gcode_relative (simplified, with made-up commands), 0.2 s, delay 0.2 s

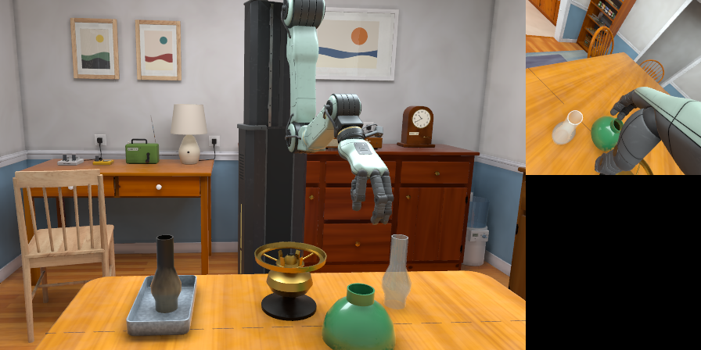R 564 -83 991, 0 -1 -100, 99 -16 0, 87, tips 19 3 149, 31 109 150, 8 109 150, -14 48 79. Camera 1336 -702 1246, -90 41 -18, 41 91 2

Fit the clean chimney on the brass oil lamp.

G91 G1 X8.7 Y24.5 Z-11.4 A-0.1 B0.0 C3.1 S86.9
